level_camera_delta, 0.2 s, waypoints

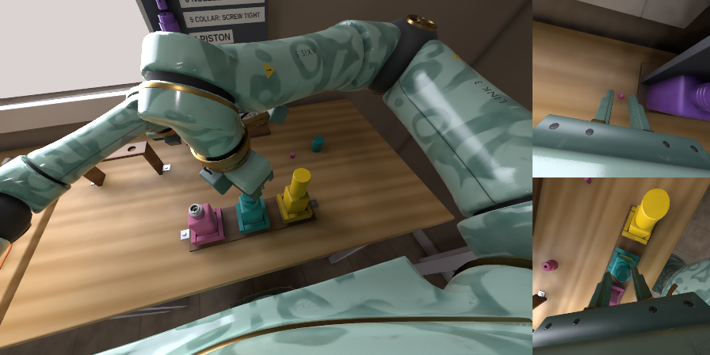R -35 291 178, 13 98 15, 77 0 -64, 33. L -272 405 440, -11 85 51, 98 -1 21, 27. Base. Camera 445, 0 82 57, 100 0 0

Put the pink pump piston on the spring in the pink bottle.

R500498500 L501511501500500500500
